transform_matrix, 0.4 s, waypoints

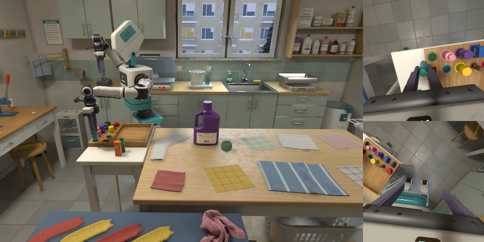R 293 -84 386, 0 0 -100, 0 -100 0, 128. L 474 437 117, 1 0 -100, -50 -87 -1, 28. Base. Camera 620 1790 681, -46 -81 -37, -87 49 0
right matrix: 1.000 0.000 -0.001 0.293 0.000 -1.000 0.000 -0.084 -0.001 0.000 -1.000 0.386; gripper: 0.128
left matrix: 0.866 -0.500 0.009 0.474 -0.500 -0.866 0.004 0.437 0.006 -0.008 -1.000 0.117; gripper: 0.028
base: 0.000 0.000 0.000

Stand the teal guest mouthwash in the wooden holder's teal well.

left matrix: 0.866 -0.500 0.002 0.397 -0.500 -0.866 -0.003 0.386 0.003 0.001 -1.000 0.117; gripper: 0.024
